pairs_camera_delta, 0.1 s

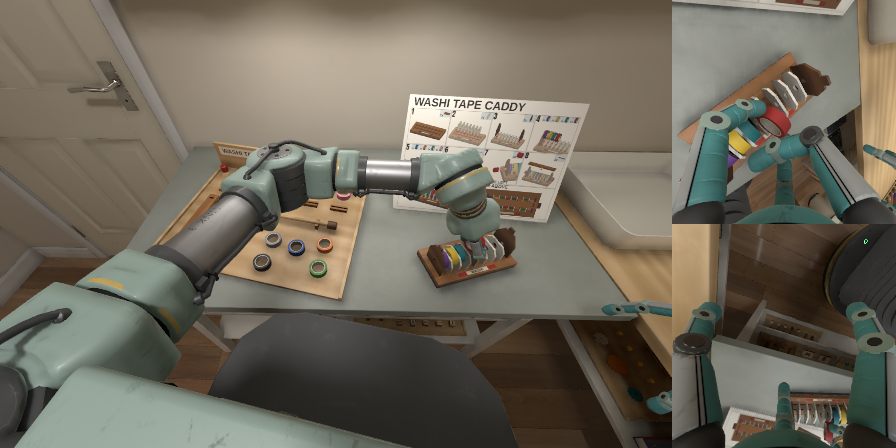R 515 211 405, 0 65 76, -98 -15 13, 142, tips 0 -82 147, 71 41 147, -71 41 147. L 317 30 565, 55 42 72, 80 -53 -29, 44, tips 0 -28 102, 28 -16 148, -26 -14 147. Base. Head 12 50. Camera 548, 0 -65 -76

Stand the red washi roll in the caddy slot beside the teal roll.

R: position x=+0 y=+0 z=+0 | L: position x=+0 y=+2 z=+2 rotation rx=+0.0 ry=+0.2 rz=+0.0 grip=-15 thumb thumb_x=+0 thumb_y=+0 thumb_z=+0 index index_x=-5 index_y=+1 index_z=-1 middle middle_x=+5 middle_y=+1 middle_z=-1 | base forward=+0 left=+0 turn_left=+0.0
